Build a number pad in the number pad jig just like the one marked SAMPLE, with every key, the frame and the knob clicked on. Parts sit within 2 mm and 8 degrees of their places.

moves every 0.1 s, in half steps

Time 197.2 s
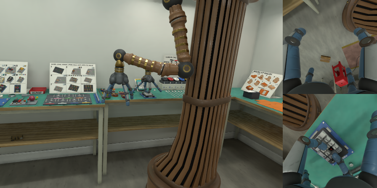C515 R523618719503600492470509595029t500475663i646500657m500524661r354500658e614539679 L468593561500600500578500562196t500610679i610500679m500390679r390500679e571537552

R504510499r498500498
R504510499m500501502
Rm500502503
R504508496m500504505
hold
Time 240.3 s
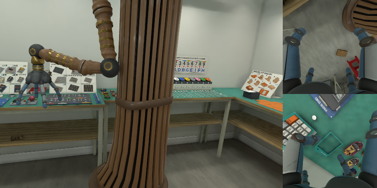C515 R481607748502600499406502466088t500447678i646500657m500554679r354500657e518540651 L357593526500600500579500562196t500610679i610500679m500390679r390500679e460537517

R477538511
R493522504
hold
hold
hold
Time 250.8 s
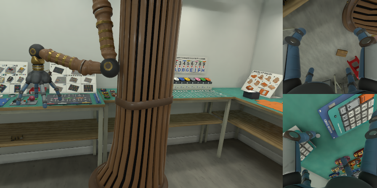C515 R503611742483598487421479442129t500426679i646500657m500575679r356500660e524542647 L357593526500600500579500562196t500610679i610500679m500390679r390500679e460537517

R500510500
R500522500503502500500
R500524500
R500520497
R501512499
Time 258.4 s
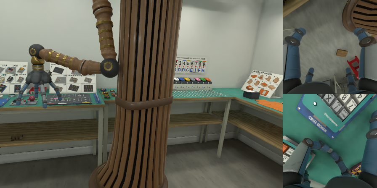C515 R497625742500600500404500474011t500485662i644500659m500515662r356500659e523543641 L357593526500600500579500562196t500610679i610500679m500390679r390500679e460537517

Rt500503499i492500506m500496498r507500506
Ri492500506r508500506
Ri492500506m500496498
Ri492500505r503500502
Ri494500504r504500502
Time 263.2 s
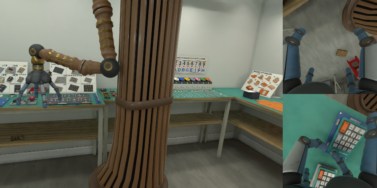C515 R533615732507600499401507508029t500475663i640500663m500524663r360500662e530544629 L357593526500600500579500562196t500610679i610500679m500390679r390500679e460537517

R507504499r494500496
R501506499500500497500i504500497
R500510497
R500510497r498500499
R503512497
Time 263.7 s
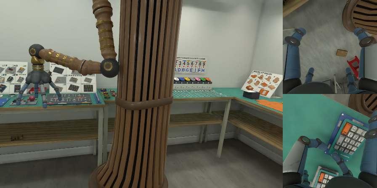C515 R533616733509600499401509508028t500475663i645500658m500523661r354500658e530544629 L357593526500600500579500562196t500610679i610500679m500390679r390500679e460537517

R503512497
R503512497i501500499m500504503
Rm499504504r498500498
Rm499506505
R506496497m499506506
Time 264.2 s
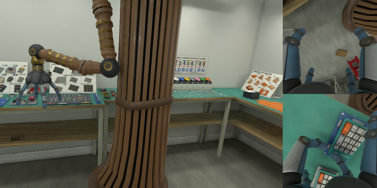C515 R533617733509600500401509508027t500475663i645500659m500521659r356500659e530544629 L357593526500600500579500562196t500610679i610500679m500390679r390500679e460537517

R506482497m499507507
R503468497
R501460499m500501501
R501472499m500498498
Rm500497497
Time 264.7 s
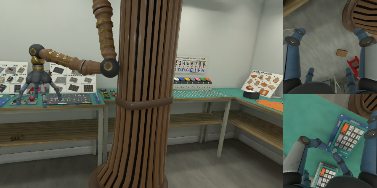C515 R534610732509600500401509508033t500475663i645500659m500527665r356500659e530544629 L357593526500600500579500562196t500610679i610500679m500390679r390500679e460537517

hold
hold
R500472497500500503500t500495500m500505500
R500442492t500490502m500511503
R498428472501500507500t500487508m500516511
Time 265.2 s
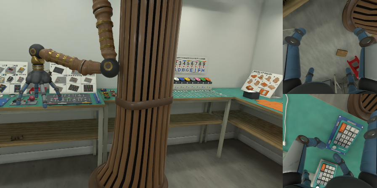C515 R533602731508600500401508508044t500468664i644500659m500532664r356500659e530544629 L357593526500600500579500562196t500610679i610500679m500390679r390500679e460537517

R492428452500500511500t500483515m500518515
R489440438500500511500t500481513m500518512
R488460433498500510500t500484508m501514506
R489476443t500489503e503498455
R493486459t500496500
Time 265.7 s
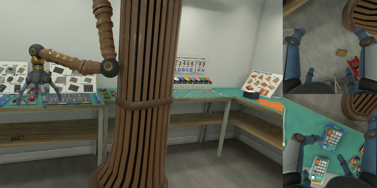C515 R530590717500600501400500508087t500446680i644500659m500553679r356500659e533544616 L357593526500600500579500562196t500610679i610500679m500390679r390500679e460537517

R497494477m500502500
hold
hold
hold
hold
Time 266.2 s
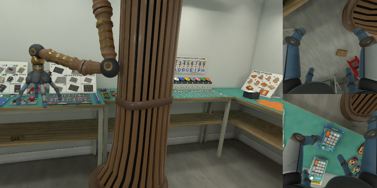C515 R529589714500600500400500508090t500445679i644500659m500555679r356500659e533544614 L357593526500600500579500562196t500610679i610500679m500390679r390500679e460537517

hold
hold
hold
hold
hold
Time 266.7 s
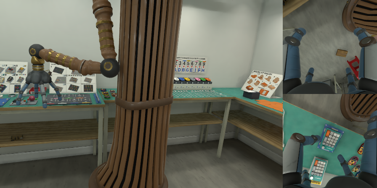C515 R529589714500600500400500508090t500445679i644500659m500555679r356500659e533544614 L357593526500600500579500562196t500610679i610500679m500390679r390500679e460537517

hold
hold
hold
hold
hold
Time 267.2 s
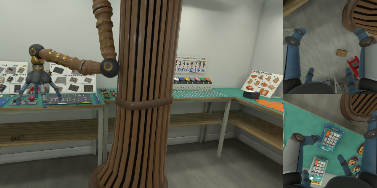C515 R529589714500600500400500508090t500445679i644500659m500555679r356500659e533544614 L357593526500600500579500562196t500610679i610500679m500390679r390500679e460537517

done
